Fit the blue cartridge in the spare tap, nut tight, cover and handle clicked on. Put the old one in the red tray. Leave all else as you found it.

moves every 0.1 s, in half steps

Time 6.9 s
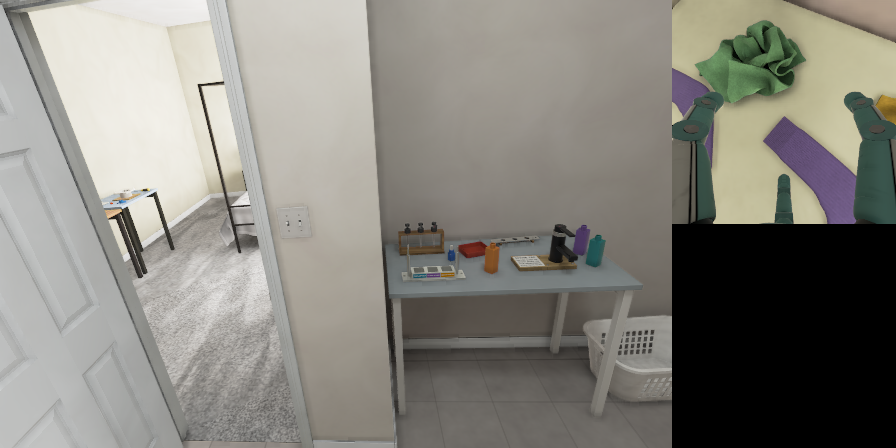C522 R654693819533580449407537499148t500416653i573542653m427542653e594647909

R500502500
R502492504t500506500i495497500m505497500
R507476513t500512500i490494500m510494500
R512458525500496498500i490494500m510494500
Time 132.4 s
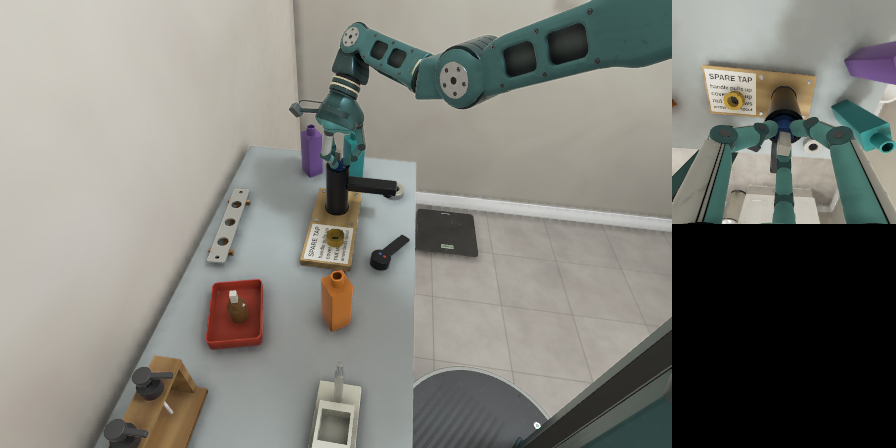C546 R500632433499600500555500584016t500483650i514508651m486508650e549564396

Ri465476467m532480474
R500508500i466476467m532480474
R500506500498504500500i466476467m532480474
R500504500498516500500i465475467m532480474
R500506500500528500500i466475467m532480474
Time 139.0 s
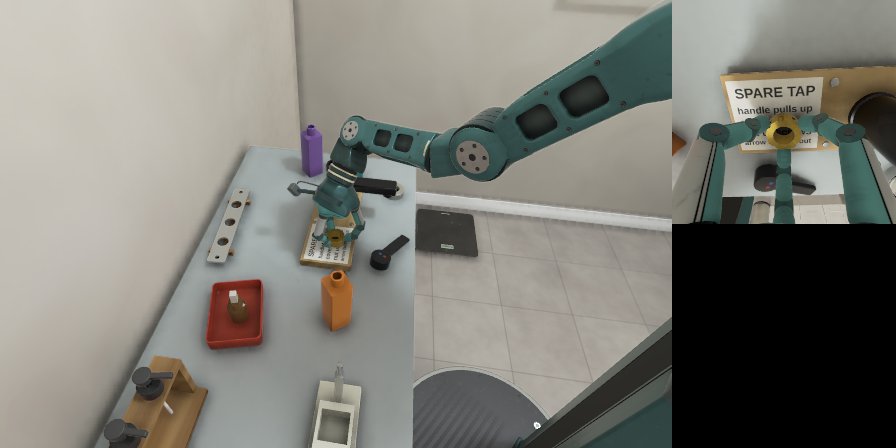C546 R499664404500600500566500575039t500472652i524514652m476514652e555582375

Rt500522490i472484484m527484485
Rt500528485i465480477m533481478
Rt500521490i473484484m526485485
Rt500520491i474485485m525486486
Rt500519491i475485485m524486486
hold
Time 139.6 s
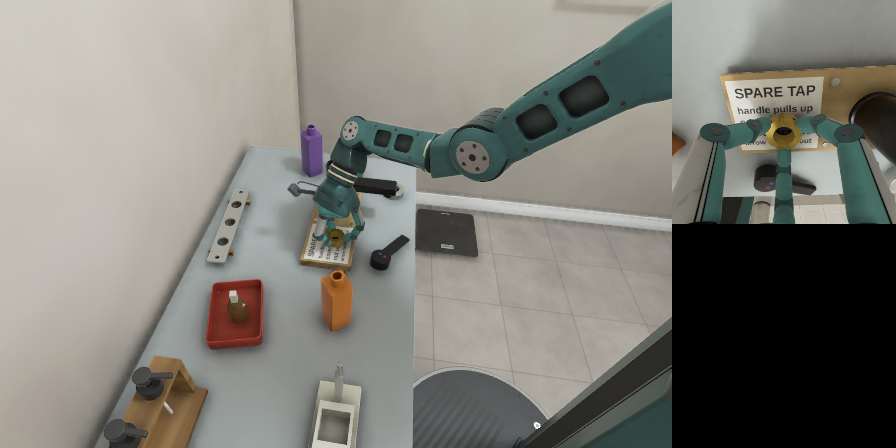C546 R499665404500600500566500575034t500474651i522513651m478513651e555582375

R500496500
R500482500
R500462500
R500438500
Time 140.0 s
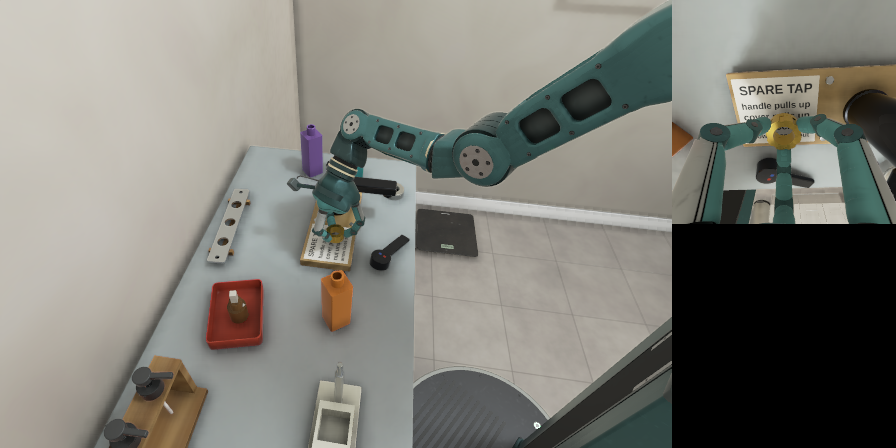C546 R499659404500600500566500575034t500474651i522513651m478513651e556583374

R500416502t500520491i474485484m526485485
R501400512t500523489i470483481m529484482
R501394524500498500500t500526486i467481477m532482478
R502396542500496500500t500527486i466480476m533481477
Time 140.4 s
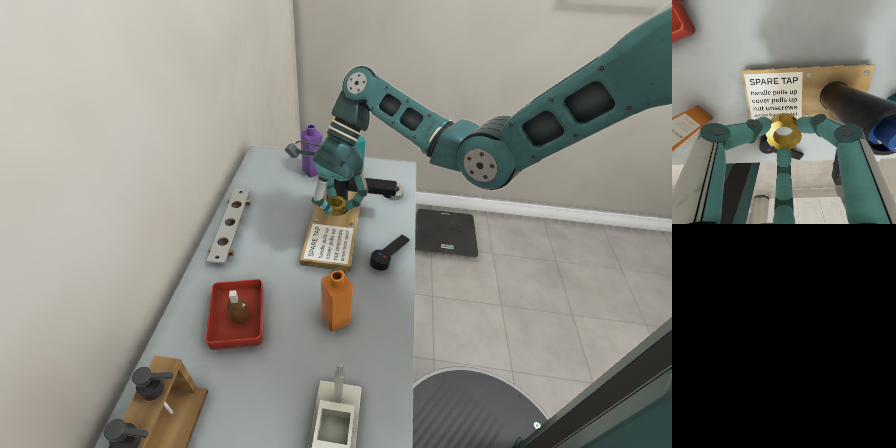C546 R499638407499600500565500576034t500475651i522513651m478513651e558584373

R501404556500494498500
R502416570500492498500
R502430580500492500500
R502448578500492500500
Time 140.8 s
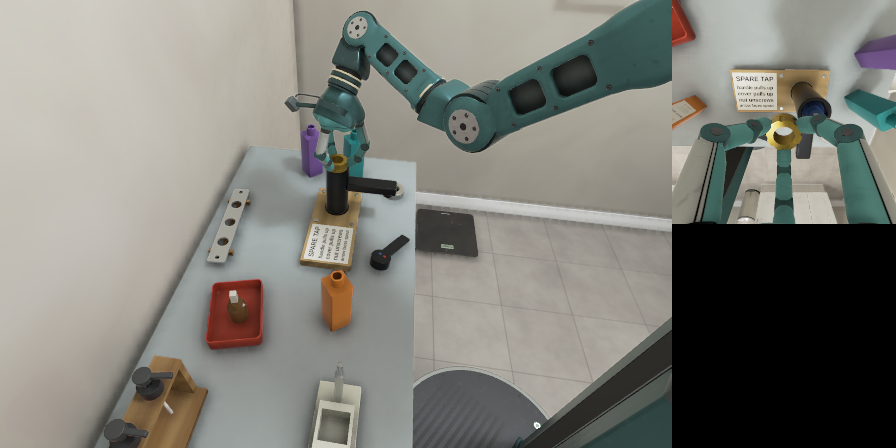C546 R499622423500600500561500579034t500475651i522513651m478513651e553576385

R502464568500492500500
R503484550
R502502534500496498500
R499522516
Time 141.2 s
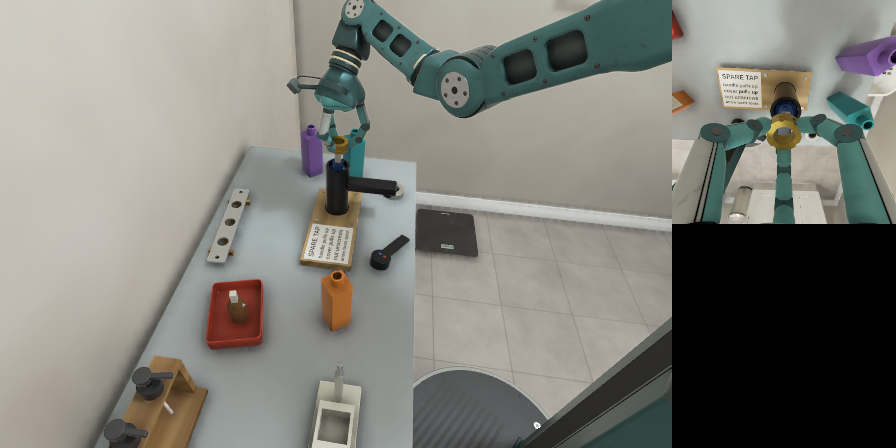C546 R500620432501600500558500582034t500475651i522513651m478513651e550567394

R498536506
R500540500
R500532500
R500518500
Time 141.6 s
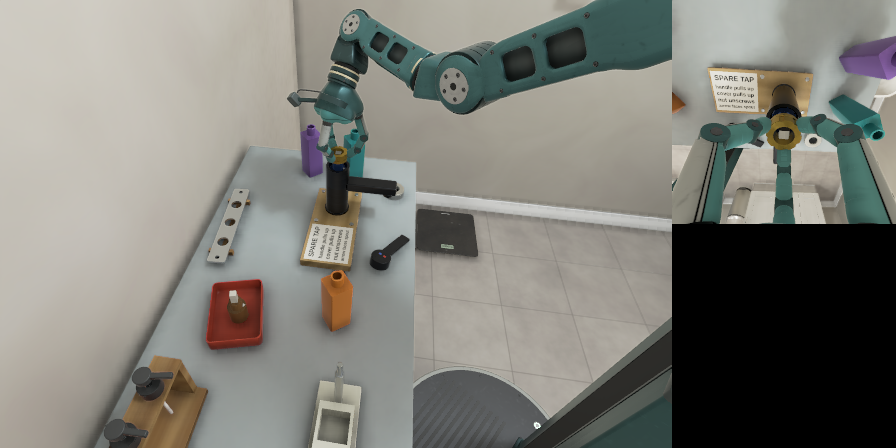C546 R500627433501600500558500582034t500475651i522513651m478513651e549565395

hold
hold
hold
R502506500500500502500
R502512500
